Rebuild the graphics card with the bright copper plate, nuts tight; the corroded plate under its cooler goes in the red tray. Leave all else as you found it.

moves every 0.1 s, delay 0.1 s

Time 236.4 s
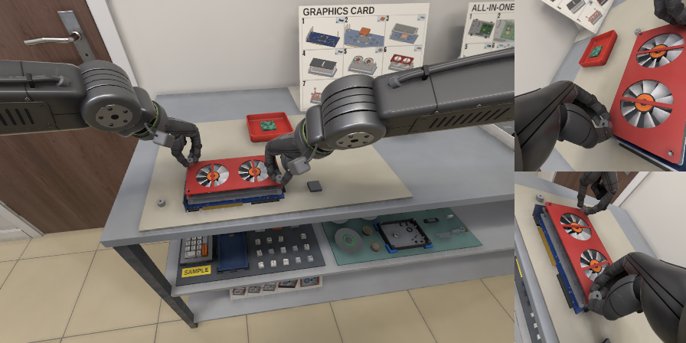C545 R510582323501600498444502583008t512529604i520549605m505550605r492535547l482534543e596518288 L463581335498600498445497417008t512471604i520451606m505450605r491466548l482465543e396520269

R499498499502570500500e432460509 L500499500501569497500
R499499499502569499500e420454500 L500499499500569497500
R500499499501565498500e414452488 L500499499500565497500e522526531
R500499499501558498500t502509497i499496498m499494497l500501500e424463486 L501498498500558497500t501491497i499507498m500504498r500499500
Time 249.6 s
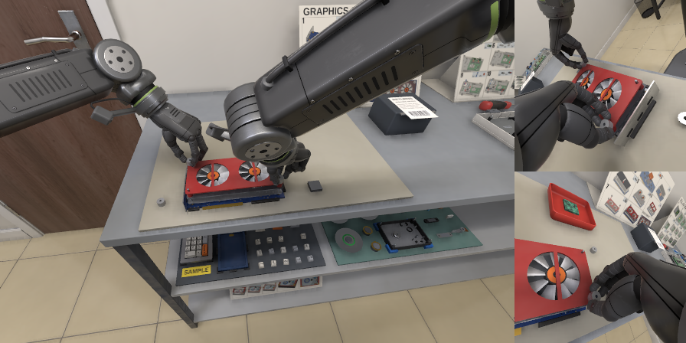C545 R510581323500600500557500582011t512527604i520550605m505552606r492533549l482534544e557495286 L463581336500600500402500521010t513472605i521450605m504449605r492466548l482466544e400540282

R500499499500462500500t500496500i500504500m500504500 L501499499500462501500t500504500i500496500m500496500e481487480
R500499498500442500500t500495500i500506500m500505500r500500503l501500501e564522506 L501498499500442501500t500505500i500494500m500495500r500500503l501501503
R501498497500432500500t501496500l501500503e583540510 L501497499500432500500i499495500m501496500
R501498498501428501500t501498500m500502500e589556511 L501497498501429499500t499502500r500501503
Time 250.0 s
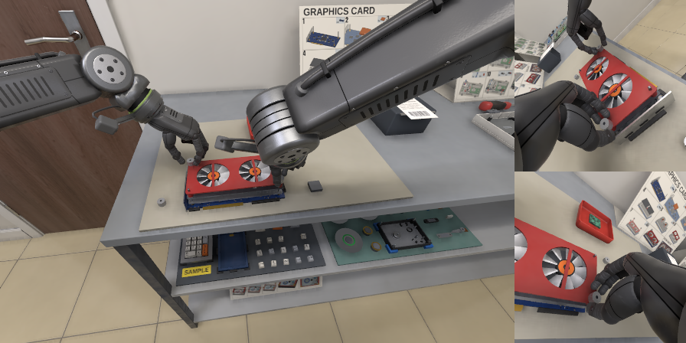C545 R510581323500600499519501598019t512523604i520554605m505556606r492533550l482533545e566497286 L463581336498600499402498479019t513477605i521445605m504445605r492466550l482467545e396536277

R502498500501428501500r500500502 L502497498501429498500r500500502
R503499500501429501500r500500502l500500501 L502497498502430498500l500500501e519445483
R502498500501429502500l500500501e550549497 L501498498502430499500r500500502l500500501e523462496
R501498500501429502500r500500502l500500501e538560507 L500498499502429499500l500500501
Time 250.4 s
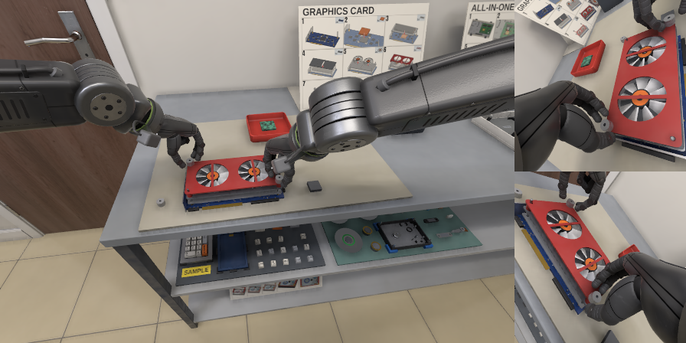C545 R510581323502600498443503582022t513522604i520556605m505557606r492533553l482533547e591512288 L463581336499600498446498416022t512478605i520443605m505444605r492466553l482467547e395521269

R500499502501428503500l500500501 L500498500503427500500r500500502l500500501e539477517
R501500502501427503500l500500501 L500498502503426501500l500500502e551476522
R501500501500425503500r500501501l500500501 L501499501503425501500e563474523
R500499500499425503500t500504500i500495500m500494499l500499502 L500499500502425502500t500495500i500505500m500505500r500500501e578469519
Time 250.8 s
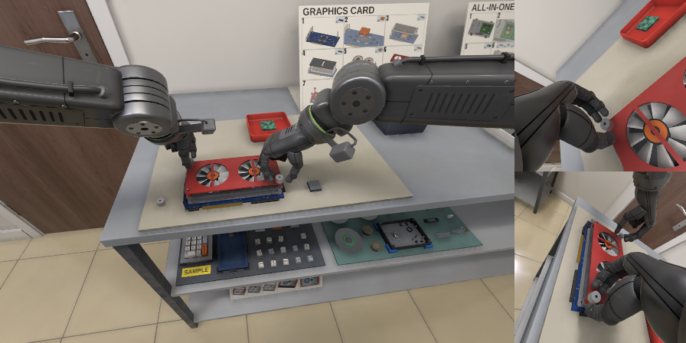C545 R510581323503600500401503516022t513522604i520556605m505557606r492533555l482533549e600529291 L463581336501600498523498403022t512478605i520443605m505444605r492467555l482467549e406512272

R498499499498424503500 L499499499502425502500e581475517
R498499498498437503500i500495500m500494500 L499499499501438502500t500495500i500505500m500505500e570483512
R497499498498459503500t500503500i500495500m500495500 L500498499501460502500t500495500i500505500m500505500
R498499498t500503500i500494500m500501500 Lt501500500i500505500m500505500e528495502
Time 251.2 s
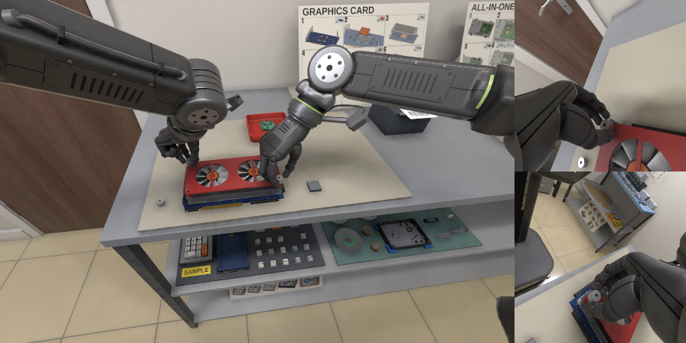C545 R510581323501600500418501443013t513525604i520552605m505551605r492534556l482532550e592538300 L462581336501600499584498446013t512474605i520448605m505449605r492467555l482467550e429504277

Ri500494500 L500498498t501500500i500505500m500505500
Rt500499500i499498499m500499499 Lt501497499i499502499m500501499
Rt500505499i499497499m500495499r500500499l500500499 Lt501491498i499503499m500503498
Rt501511497i498495498m500493498r500500497l501500498 Lt501487496i498505498m499506497r500500498l500500498
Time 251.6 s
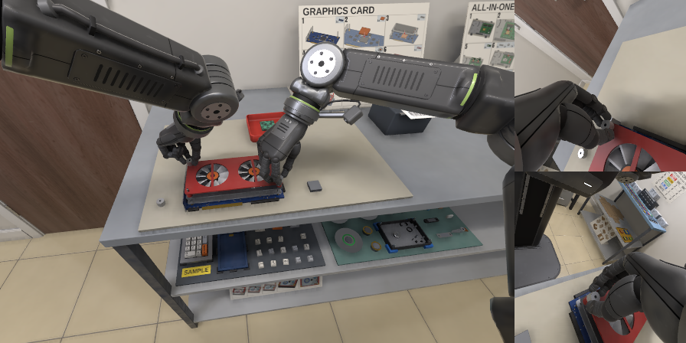C545 R510581323500600500425500434011t513526604i520548606m505551605r492534556l482532550e589539303 L463581336500600500590500455010t513473605i520451606m506450606r492467555l482467550e436502278

Rt501514496i498494498m500493498 Lt501487496i499507498m499507497l501500498
R500499498501503500500t501508498i499496498m500496499l501501498 L499499499500503500500r500500497
R500499498501516500500r500500498l501500498 L499499499500515500500i499507497l501499498
R500500499500531500500r500500498 L499499499500531500500t501488496r500500498l500500498
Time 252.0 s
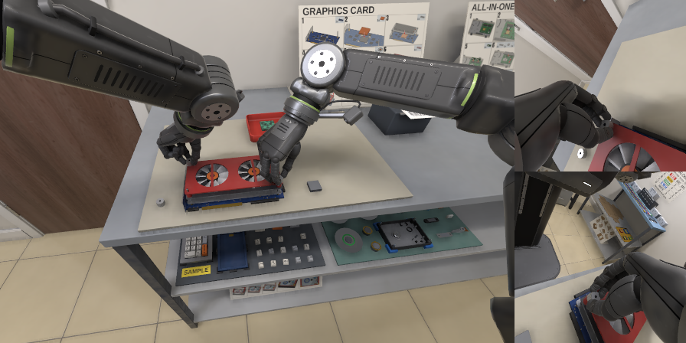C545 R510581323500600500423500436008t513527604i520548605m506549605r492534553l483533548e589539302 L463581336500600500589500454008t513471604i521452606m505451605r492467553l483467548e436502277

R500500499500548500500r500500498l500500498 L499499498500547500500t501487496r500500498l500500498
R500499499500559500500t501509497i499496499m499495498r500500498l500500498e529486474 L500499498500559499500r500500498l500500498e437515489
R499499499500565500500t502510496i499495498m499494497r500500498 L500499498500565499500t501486495r500500498e426527488
R499499499500568501500t502511496i499494498m499493497r500500498l500500498 L499499499501568499500i498507498m500506497r499500498l500500498
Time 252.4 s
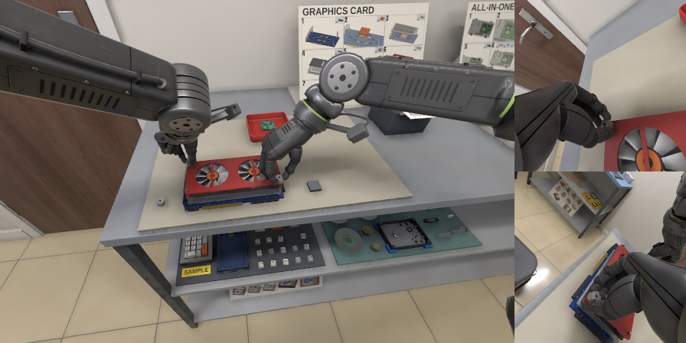C545 R510582324502600500401502483008t512528604i520549605m505549605r492534550l483533546e596537297 L463581336500600499554499416007t513471604i521451605m505451605r492467551l482467545e424502275

R499499498500568502500r500500498 L499499499501569499500t500487496m500507497r499500498l500499498
R499498498501568502500l500501499 L500499499501570499500e446533484
R499498498501568502500r499501499l500501499 L500499499501570499500
R499498498501569501500e471462503 L499499499502569499500i498508497r500499499l500499499
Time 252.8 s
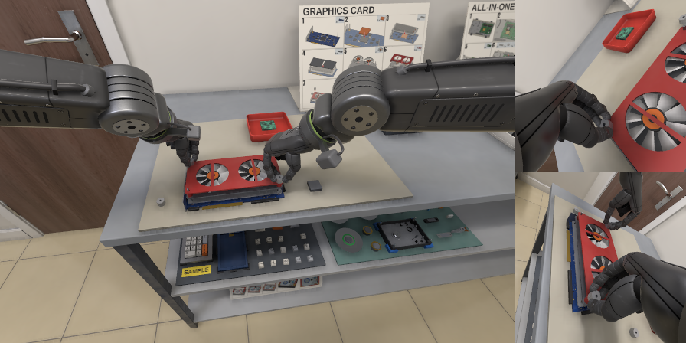C545 R510581323502600499417502556007t512528604i521548605m504548605r492534548l482533544e600527290 L463581336499600497480497402007t512471604i520451606m505451606r491467548l482466543e403512270

R499498498502569501500 L499499499502569498500
R499498499502570501500e445461513 L499499500502569498500
R499499499502569500500i498494498m500493496r500501499l500501499e429449505 L499499500501569497500
R499499499502568499500e415441493 L500499499500569497500r500499500
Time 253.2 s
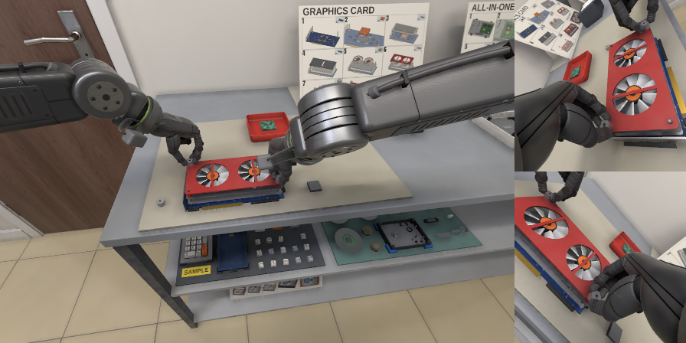C545 R510582323500600498480502598007t512529603i521548605m504549605r491535548l482534544e590515291 L463581336497600499418497443007t512471605i520451605m505451606r492466548l482465543e393527270

R500499499502565498500e412444484 L500499499500565497500e521530531
R500498499502558498500t502507498i499495499m500494498e420457481 L500499499500558497500t501490497i499506498m500505498
R500498499502541499500t501502499i500498499m500498499 L501499499500540498500t500497499i500502499m500502499
Rt500499500i500501500m500501500 Lt500501500i499500500m500500499r500501500
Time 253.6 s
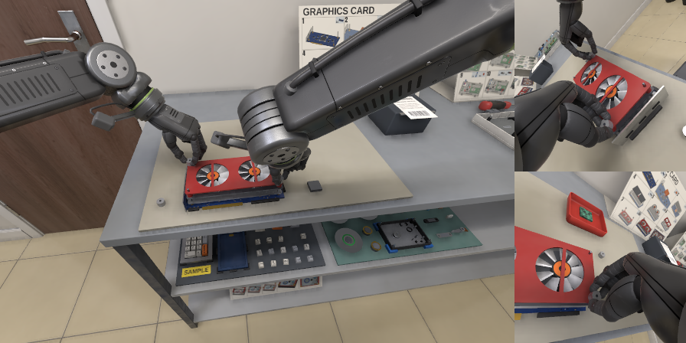C545 R510582323499600499547501588007t512529603i520548606m504549605r491535547l482535543e564498288 L463581336499600500400499509008t513471605i520451606m505451606r492465548l482465543e397537279

Rt500499500m500502500 Lt500502500i500499500m500499500
R500499498500498499500t500499500i500502500m500502500e497498497 L501499498499499500500t500502500i500498500m500498500
R501499499500478499500t500498500i500503500m500502500e517500497 L500499499500478500500t500502500i500498500m500497500
R501498499499455500500t500496500i500504500m500504500e545510501 L500499499500455500500t500505500i500495500m500494500r500500501l500500501
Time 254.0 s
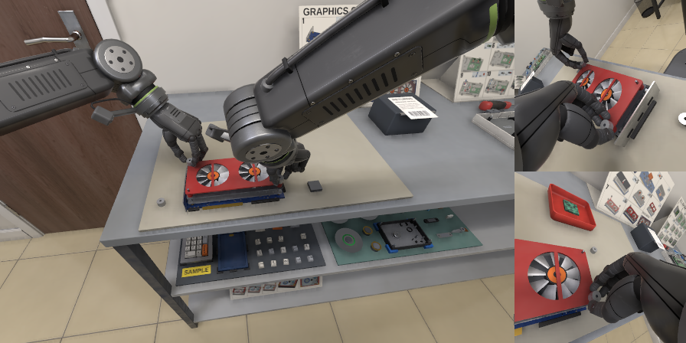C545 R510581323500600500555500583011t511527603i520550605m504552605r491535547l482535543e557495286 L463581336500600500402500519012t513474605i520449606m505449606r492466548l482465543e400539282

R501498498499438500500t500498500e573528508 L500498499500438500500i500495500r500500503l501502502
R501498497500430501500t501498500i500505500m500503500r500500502l500499503e586544510 L501497498500430499500i500496500r500501503l500501504e484460467
R501498499501428501500t501499501i500503500m501502500r500499503e586556508 L502497498501429499500r500500505l500501503
R502498500501428501500t501498501r500499506l500499505 L502496498501429498500r500500504l500499504
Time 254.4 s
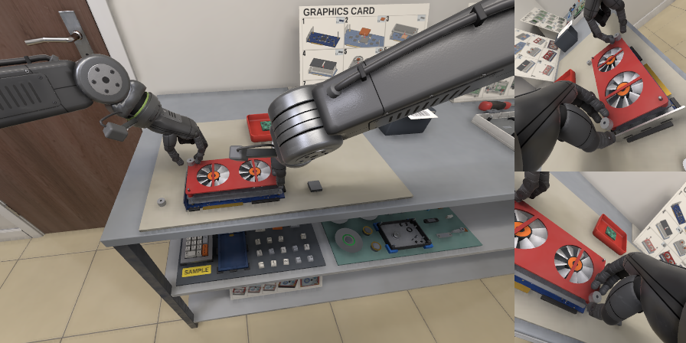C545 R510581323500600498493502600018t512524603i520555605m504556605r492535548l482534544e576501287 L462581336498600499411498454022t513478605i520444606m505444606r492467550l482467545e394532274

R502499500501429501500r500499505 L502497497501430498500l500501504e526444486
R502499500502429502500r500500503e546552500 L501497498502429499500r500500502e532457497
R501499501502428503500r500500502l500500501e534561509 L500498499502428500500r500500502
R501499502501427503500r500500502l500500501 L500498501503426500500
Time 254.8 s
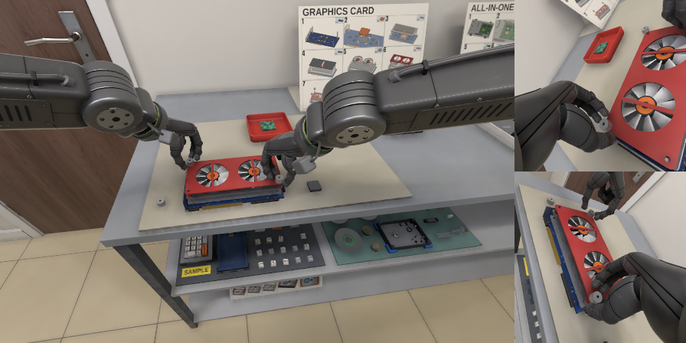C545 R510581323502600499423503564021t512522604i520556605m505557605r492534553l482534548e596517288 L463581335499600497470497405022t513478605i520443606m505443606r492466554l482467550e399514268

R501500502500426503500 L500498502503425501500
R501500501499426503500t500502500i500498500m500499500l501499502 L500499501503425501500t500497500i500503500m501503500e565480523
R499499499499425503500t500505500i500495500m500495500 L500499500502425502500t500494500i500506500m501506500
R498499498499426503500i500494500 L500500498501427502500t500494500i500506500e570491521
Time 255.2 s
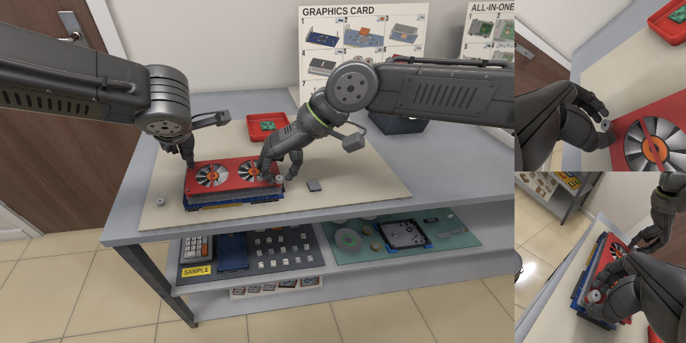C545 R510582324503600500401503489020t512523604i520555605m505556605r492534555l482533550e599534294 L463581336502600499550498413020t513477605i520445606m505445606r492466555l482468550e415506273

R498499498498443503500t500505500i500494500m500495500 L500500498501444502500t500494500i500507500m500506500e557494514
R498499498498466502500t500505500i499494500m500495500 L500499498501467502500t500499499i500507499m500506499
Ri499499500m500495500 Li500507499m500506499
Rt500502499i499497499m500499499 Lt501495499i499503499m500502499
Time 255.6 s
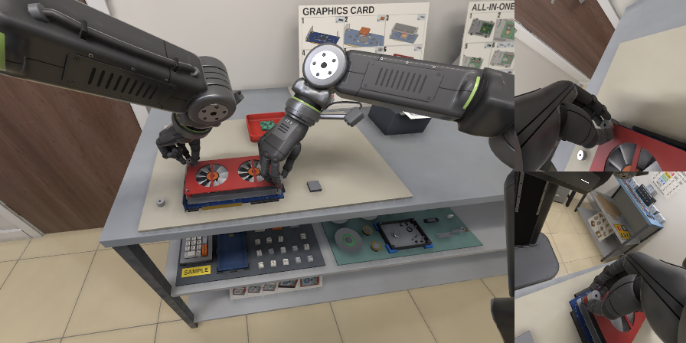C545 R510581323500600500423500436010t512528605i520550606m505550606r492534555l482533550e590540302 L462581336501600500589499454010t512474605i520452606m506451606r492466555l482468550e433503278

R499499498500499500500t501508497i499496498m500498498r500500499l500500499 Lt501489498i499504499m499504498r500500499l501500499
R499499498500502500500t501513495i499493497m500497497r500500497l500500498 L501499498500502500500t502484496i498505498m499506497r500500497l501500498
R499499498500513500500i499494498l501500498 L500499498500513500500t502488496m499505497
R499499499500528500500t501513496m500496499l501500498e518494487 L499499499500529500500m500506497l501500498
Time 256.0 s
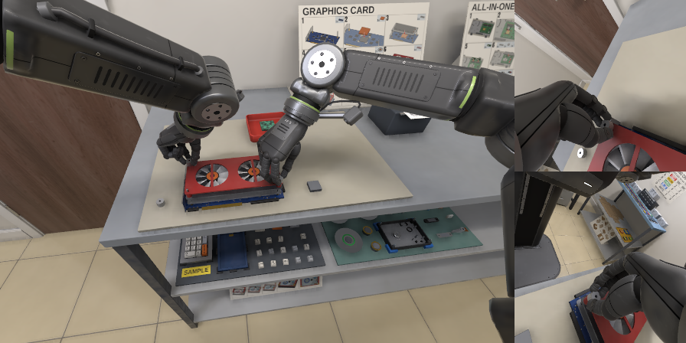C545 R510581323500600500424500435008t513528604i520548605m505550604r492534554l482533549e589540303 L463581336500600500589500455008t512471605i520451606m505451606r492466554l482467549e434503278

R499499499500545499500r500500498l501501498 L499499499500545500500i499507497r500500498l501500498
R499499498500557500500r500500498 L499499498500557500500t501488496r500500498e446508487
R499499498501564500500t502513496i499494498m499495498r500500498l500500498 L500499498500564499500t500487496r500500498l500500498e431523488
R499499498501567501500r500500498l500500498 L500499498500568499500t500486496i498508497m499507497r500500498l500500498
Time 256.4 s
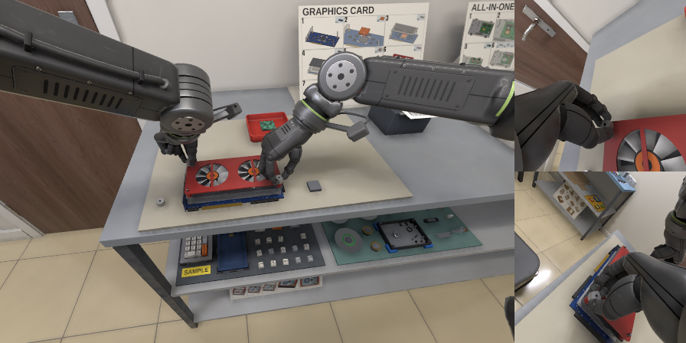C545 R510582323502600500402501480008t512529604i520549605m505550605r492534551l483533547e596537298 L462581336500600499557500418008t513472604i521452606m506451605r492467551l483467546e425503275

R499499498500568502500r500500498 L500499499501569499500r500500498
R499498498500568502500m500495498r500500498l500500498e499463483 L500499499501569499500r500500498l500499498
R499498499500569502500 L499499499501569499500r500499498
R499498499501569501500 L499499499501569499500
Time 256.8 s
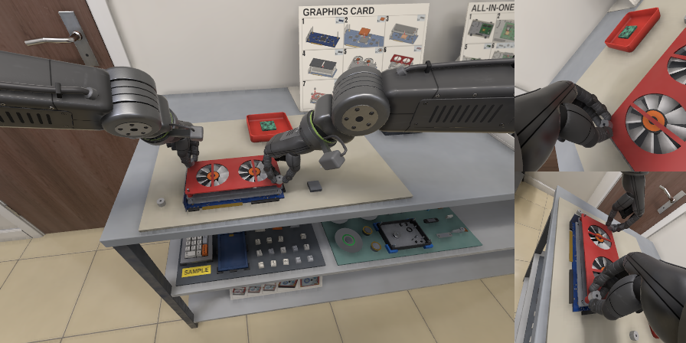C545 R510582323502600499415502553007t511529604i521548605m505550605r492534549l482533544e601528290 L463581336499600498484498401007t512471604i521452606m505451606r492467549l482467544e404512270

R499498499502569501500t504512496r500501499l500501499 L499499499502569498500
R499498500502570501500e448464513 L499499500501569498500m500509496r499499499l500499499
R499499500502570500500e432452507 L499499500501569498500
R500499500502570499500e416440495 L500499499500569498500
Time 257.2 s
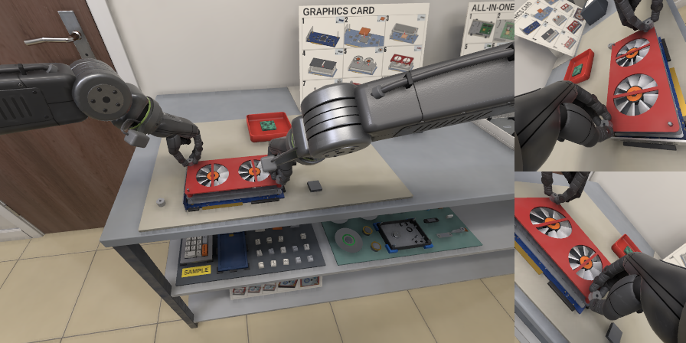C545 R510582323500600498476502597007t510530604i521548605m505551605r492535548l482534543e591516291 L463581336498600499420497440007t514471605i521452606m504451606r492465548l482466543e393527270

R500498500502566499500t506512496i498494498m500493497r499501499l500501499e411442485 L500499499500566497500e519530531
R501498499502561498500e417454481 L501499498500561497500t497487495i498509497m501506497r500499499l500499500
R501498499501545498500e439472485 L501498498500545497500
R501498499501526499500 Lt495488495i497510496
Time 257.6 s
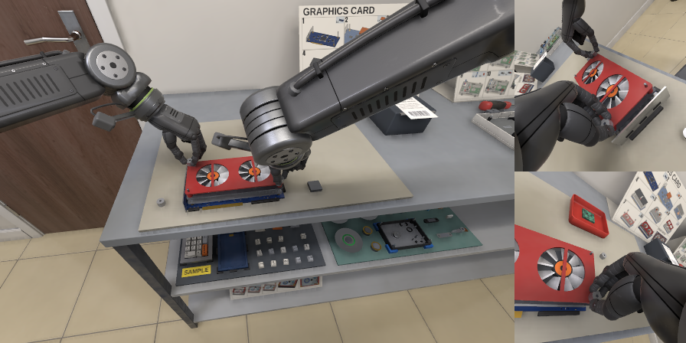C545 R510582323499600499545501589007t510530604i520548605m505551605r491536547l482535543e566498288 L463581336499600499400499507006t515470605i521451606m504452605r491465547l482465543e397538279

hold
hold
hold
Rt508513496r500501500
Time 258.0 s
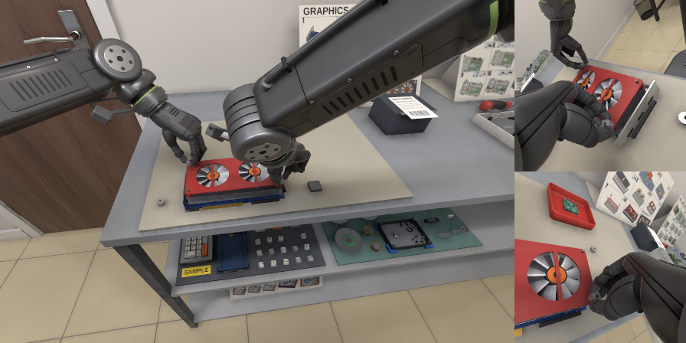C545 R510581323500600500558500582007t510529604i520547605m505550605r491536547l482535542e557495285 L463581336501600499402501522007t515471604i520451606m505452605r491464547l482465543e400539282

Rt505508498i499497499m500496498 Lt496492497i499506498m500503498
Rt501501500i500499500m500499500r500499500 Lt499499500i500501500m500501500
Rt500499500i500501500m500501500r500499500 Lt500501500i500499500m500499500
Rt500499500i500502500m500501500 L501499498501499501500t500501500i500498500m500498500
R501499499500491500500t500498500i500502500m500502500 L501500498501491501500t500502500i500498500m500497500
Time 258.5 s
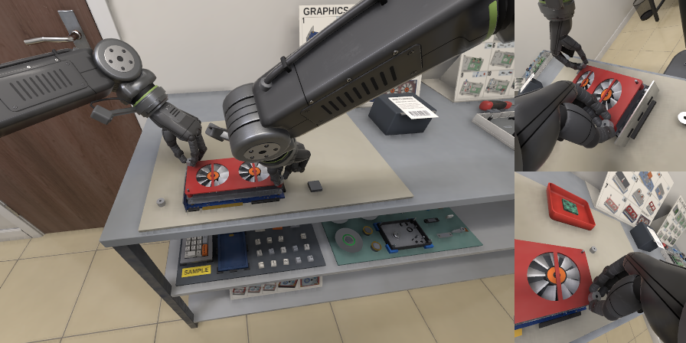C545 R510581323500600500558500582009t510528604i520548605m505552606r491535547l482535542e557495285 L463581336501600499403501522009t515472605i520450606m504452606r491464547l482465543e400539282

R501499499500470500500t500498500i500502500m500503500 L500500499501470501500t500502500i500497500m500498500e484490484
R501500498500449500500t501495500i500507500m500505500r500500501l500499502e554515504 L500500499500449501500t499506500i500494500m500493500r500500501l500501502
R501500498500435500500t502496500m500503500r500499503l500498504e577534510 L500499499500435501500t498504500m501492500r500501503
R501500498500429501500l500499503e587550511 L501498499500429500500m501495500r500502506l501502505
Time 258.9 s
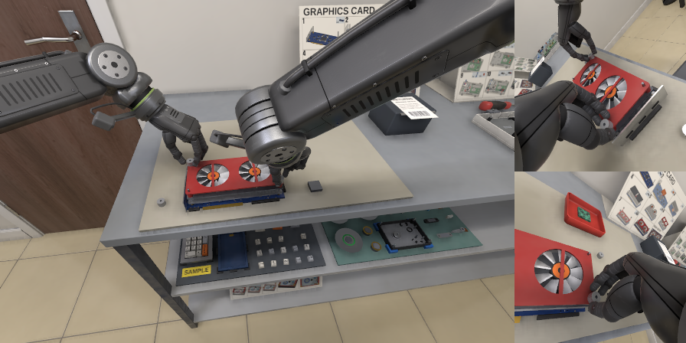C545 R510581323500600500535500594015t510525604i521552605m505555606r491535547l482535543e564496286 L463582336499600500400499496016t515475605i520447606m505448606r491464547l482465543e397537278

R501499499501429501500t502499500i499502500r500499506l501499505e583556506 L502498499501429498500l500501502
R502499499501430501500t501505500i499495500m500496500r500499506l501499505 L502498498502430498500t499495500i500506500m500505500r500501506l501501505
R502499500501430501500m500494500 L501498497502431498500t499493500i500507500m500506500e523453490
R501499500501434502500i500494500e541548500 L500497498502434499500i500507500m500506500e524471501
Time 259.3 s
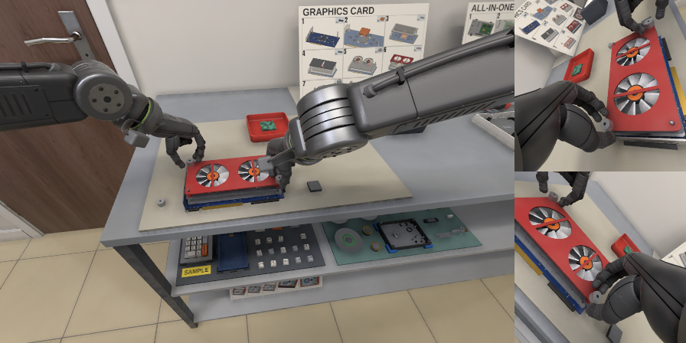C545 R510582323501600498458502591020t512523604i520556606m505556606r491534553l482533548e589511288 L463582336498600498432497426021t513477605i520444606m505443606r492467553l482467547e395521269

R500498501502452503500t500504500i500494500m500499499 L500497500503452499500t500494499i500507499m500506499l500500501
Rt500504500i500494500m500500499 Lt500495500i500503499m500502499
Rt500501500i500499499m500498499 Lt500498499i499503499m500502499
Rt500505498i499497498m500496499r500500499l500501499 Lt501492497i499503499m500503499r500500499l500500499
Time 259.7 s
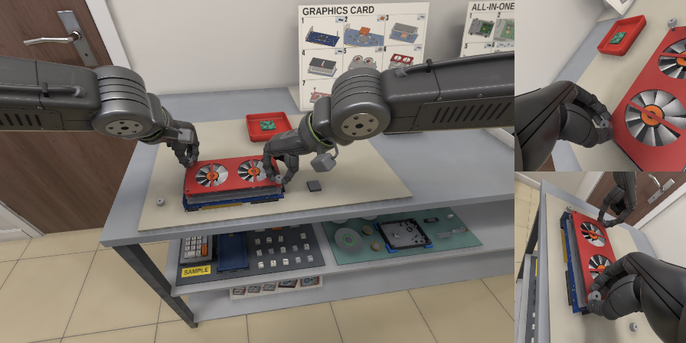C545 R510581323501600500415501553011t513528605i520550606m505552605r491533555l482532550e599523288 L463581336500600499484499401010t512472605i521451606m505449606r492467556l482467550e401514269

Rt501511496i499496498m500493498r500500498l500500498 Lt502487495i498506498m500506498r500500497l500500498
R500499500500503500500t501514495i499494498m500493498r500500497l501500498 L500499500500503500500t502485494i498508497m499507497l501500498
R500499500500516500500t501509497i500497499m500496499l501500498 L500499499500515500500t502486495l501500498
R500499499500530500500r500500498l501501498 L500499499500530500500r500500498l501500498
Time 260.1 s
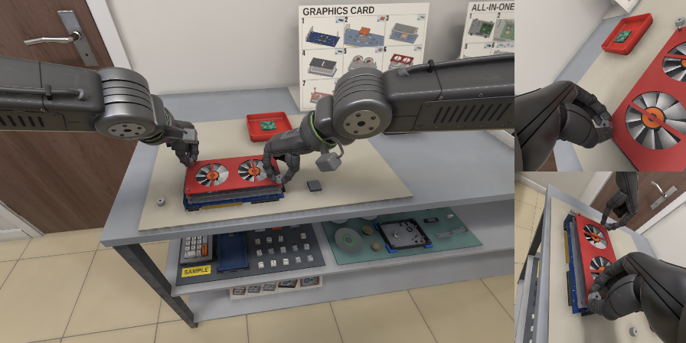C545 R510581323500600500414500551008t513529604i520548605m506551605r491533554l482533549e600524288 L463581336500600500486500401008t513471604i520451606m506450605r492467553l482467548e401514269

R499499499500545500500t500508497i499497499r500500498l501500498 L499499499500546500500r500500498
R499499499500556500500m499494497r500500498l500500498 L499499499500556500500r500500498l500500498
R499499499501562500500t502510497i499496499m499493497r500500498l500500498e456468511 L499499500501562499500
R500499500501565500500t504511497r500500498l500500498e444463511 L500499500501564499500t498487495m501504498r500500498l500500498
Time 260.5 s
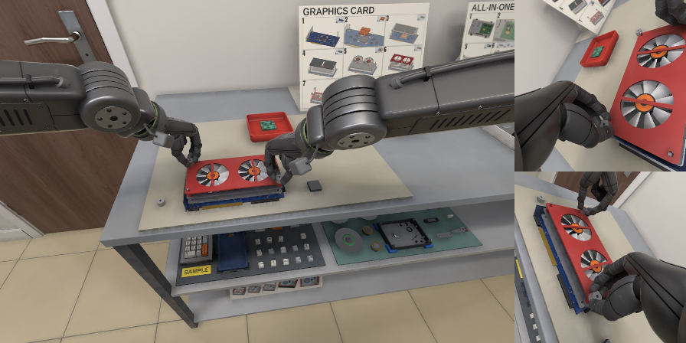C545 R510581323501600499442501582008t511529604i520548605m506552606r492533551l483533546e595518289 L463581336499600498446498416007t515470604i520451605m504451605r492467551l483467546e395521269

R500499500501566500500m500492497r500500498e432456505 L500498499501566498500
R501499500501566500500t505510497r500501498l500501498e422452495 L501498499501566498500t494488496i499509497m501503499r500499498l500499498
R501499499502562499500t505508498i499499500e420455487 L501499499500563498500e522526530
R502499499502555499500m499492497e425462482 L502498498500556498500t492488496
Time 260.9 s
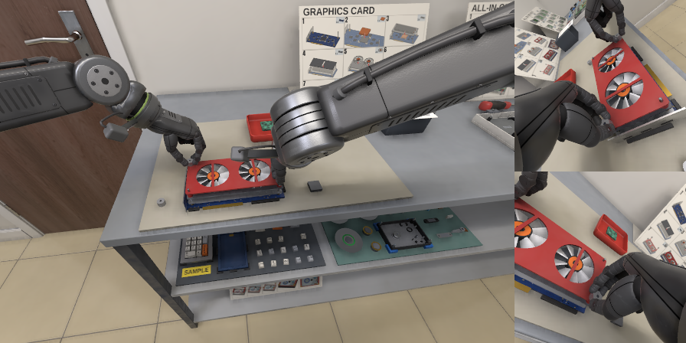C545 R510582323499600498511502599007t510530604i520546605m506552606r492533549l482533544e576504290 L462581336498600499404498471006t518469604i520450606m505451605r492467549l482467544e394535275

R502498498502538499500r500501499l500501499 L502499498500539498500
R502498498501521500500e470488491 L502499498t491491496i498508497r500499499l500499499
Rt503509497i499499499m499491496r500501499 Lt492492497i498507498m500503499
Rt502511496i499498499m499490495r500501499 Lt492492497
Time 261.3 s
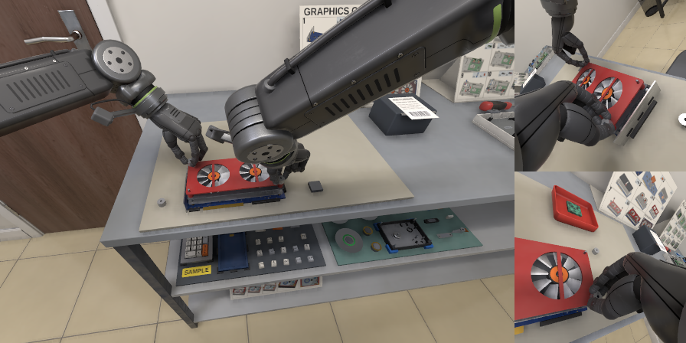C545 R510582323500600500556500583006t513530604i520546605m505552606r492535548l482535543e557495285 L463581336501600500402501520006t517469604i521450606m505451605r492466548l482466543e400539281

Lt492490497i498508498r500499499
Ri499497499m500489495 Lt491489495i498508497m501503498
Rt501506498i500498499m500495498 Lt495494498i499504498m501502499
Rt500499500i500499500m500500501 L501499498500501501500t500501500i500500499m500501500r500501501
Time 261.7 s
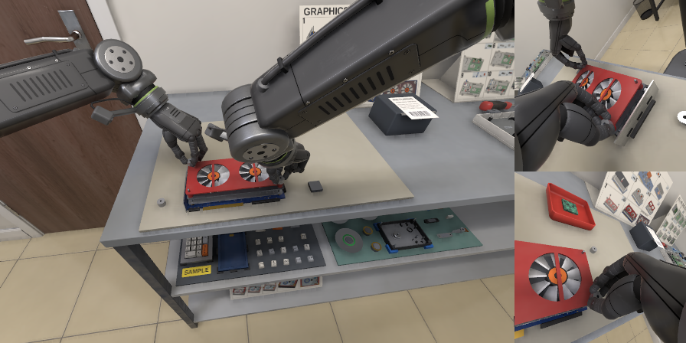C545 R510581323500600500559500581006t514530604i520547605m505552605r492536547l482535543e556494284 L463581336501600500402501522006t517469604i520450606m504451605r492464547l482465543e401540282

R502499498500499500500i500501500m500501500 Li500499500m500499500
Rt500498500i500502500m500502500 Lt499502500i500498500m500498500
R502499499499486500500t500498500i500502500m500502500 Lt499502500i500498500m500497500
R501500499499465500500t500498500i499503500m500503500 L501499499t499503500i500497500m500497500
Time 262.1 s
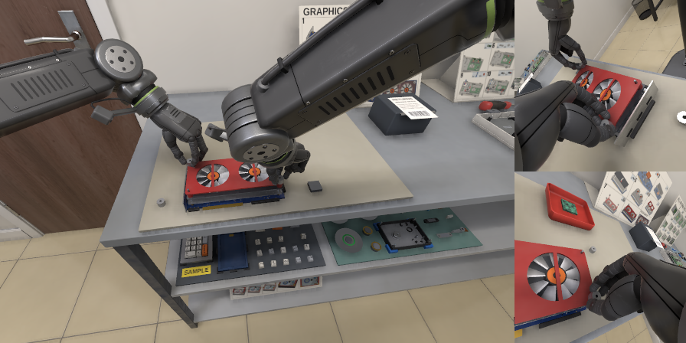C545 R510581323500600501558499582010t514528604i521549605m505553606r492536547l482535543e556494285 L463581336500600499403500523010t518471604i520449606m504449605r492465548l482465543e401539282

R501500499499444501500t500495500i499507500m500503500r500498502l500500502e565523509 Lt498509500i500492500m500491500r500500502l500501503
R501500498500432501500t499496500i500508500m500502499r500498505l500499503e584539512 Lt497509500i500491500m501490500r500501505
R501499498500427501500i500506500r500499504l500498505e592555512 Lt496507500i500494500m501493500l500502505
R501499499501425501500t499498500i500502500r500500503l500499503 Lt497504500l500501503
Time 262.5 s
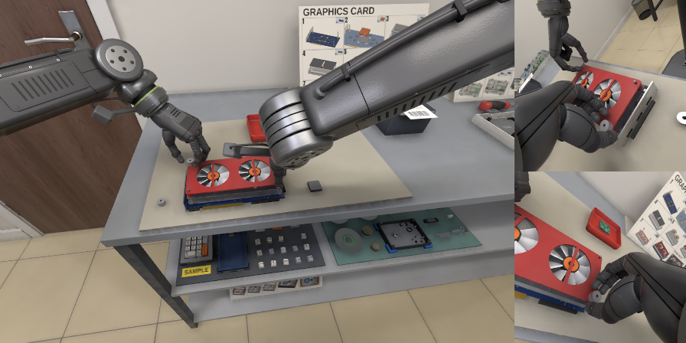C545 R510582323501600498504502600020t513523604i520556605m505556605r492534550l482534545e571499287 L463581336500600500403500523027t515479604i520441606m505440605r492466551l482466545e401540283

R501499499501425502500t500505500i500496500m501495500r500500505l501499504e571557499 Lr500500502l500500502
R501498500502426502500t500505500l501500503 Lr500500503l501500503
R501497501502437503500i500496500m500495500e540550502
R500498501502459503500t500504500i500495500m500500499
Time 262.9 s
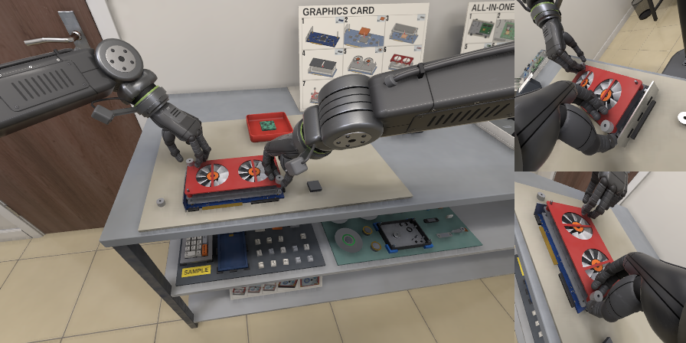C545 R510582323503600498430503571014t513527604i520553605m506553606r492534555l482533549e594516288 L463581336500600500403500523030t513482604i520440606m505439605r492467555l482467549e400540282

R500498501502479503500m500501499
Rt500499500i500495500
R500499500501498501500i500495500
Ri500495500
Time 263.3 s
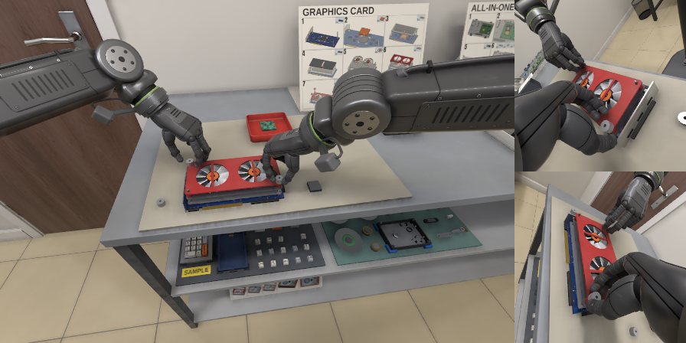C545 R510582323500600500413500550012t514527605i520549605m506554605r492534556l482533550e600524289 L463581336500600500403500523030t513482604i520440606m505439605r492467556l482467550e400540283

R500500500500508500500t499501500i500497500
R500500499500521500500t500507499i499498499m500499500r500500499
R500500498500537500500t500508498m500498500r500500497l500500498
R500500498500550500500i499498498m500498499
